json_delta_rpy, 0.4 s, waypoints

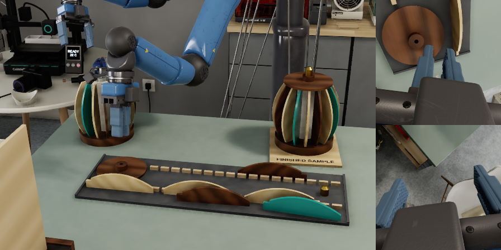R 599 199 1072, -17 50 -85, 61 73 31, 94. L 374 700 993, 3 30 -95, 45 85 28, 17. Base. Camera 117 1900 1593, 6 -90 -43, -100 -6 -2

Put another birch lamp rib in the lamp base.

{"right": {"position": {"x": 0.0, "y": 0.1, "z": 0.0}}, "left": {"position": {"x": -2.9, "y": 73.2, "z": -50.2}, "rotation": {"roll": -21.8, "pitch": -7.1, "yaw": 18.3}}, "base": {"forward": 0.0, "left": -0.1, "turn_left": 0.0}}
